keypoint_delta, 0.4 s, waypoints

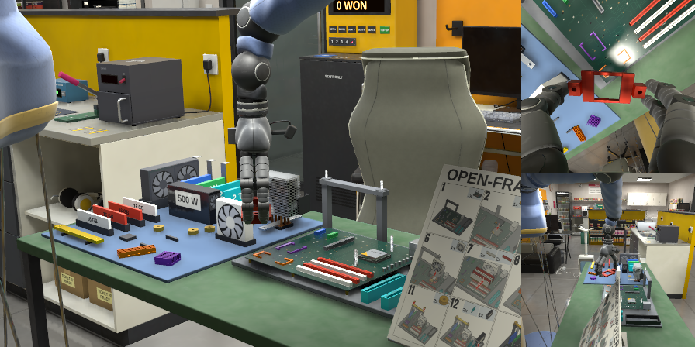R -28 437 1555, -1 100 -1, 1 -1 -100, 128, tips 0 -77 176, 15 73 178, -15 73 178. Base. Camera 577, -1 24 97, 100 4 0

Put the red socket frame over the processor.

R618495480557500472442500528t500505501i500496501m500497500 B500500500
